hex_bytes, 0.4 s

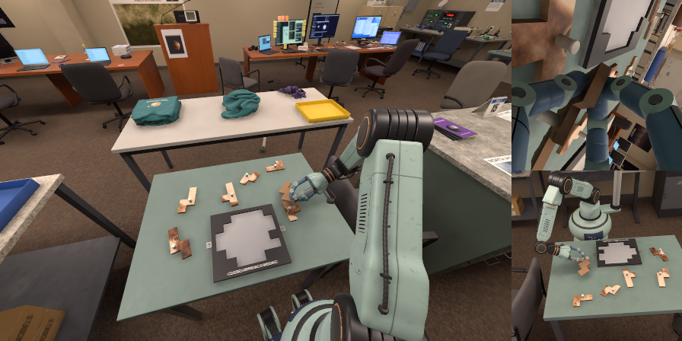R 159 593 425, -82 50 -28, -54 -84 10, 4, tips 0 -17 146, 5 4 146, -6 4 146. Base. Camera 663, 0 71 70, 100 0 0

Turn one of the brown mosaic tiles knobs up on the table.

81B9C66D37DC80A8E9F78800800800800800800800800800800800800
